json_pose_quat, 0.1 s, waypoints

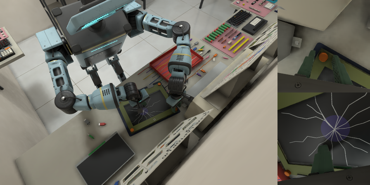R 518 57 29, 4 35 -94, -9 -93 -35, 0. L 649 196 44, 20 4 -98, 21 -98 0, 37. Base. Camera 899 -174 907, -45 24 -86, 52 86 -4
{"right": {"position": [0.518, 0.057, 0.029], "rotation": [0.178, -0.983, 0.047, -0.011], "gripper": 0.000}, "left": {"position": [0.649, 0.196, 0.044], "rotation": [0.010, -0.989, -0.103, -0.103], "gripper": 0.037}, "base": [0.000, 0.000, 0.000]}

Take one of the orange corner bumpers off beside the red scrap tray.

{"right": {"position": [0.518, 0.056, 0.017], "rotation": [0.172, -0.984, 0.048, -0.008]}, "left": {"position": [0.650, 0.195, 0.040], "rotation": [0.009, -0.990, -0.102, -0.101]}}
